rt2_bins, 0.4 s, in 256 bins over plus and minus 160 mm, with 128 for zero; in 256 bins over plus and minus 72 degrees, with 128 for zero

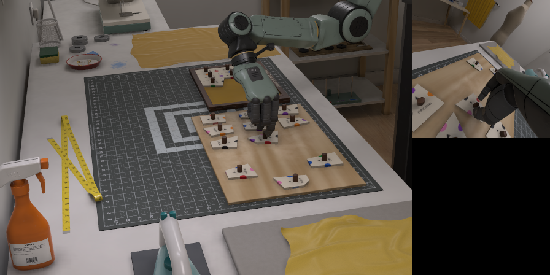R 617 -77 49, 0 0 -100, 35 94 0, 10, tips 20 35 149, 20 77 151, 8 52 89, -13 48 79. Base. Camera 1790 1010 795, -60 -67 -44, -73 68 -5

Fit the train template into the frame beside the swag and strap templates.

0 128 128 120 128 128 128 244 128 130 128 128 125 127 128 128 128 128 127 128 128 128 128
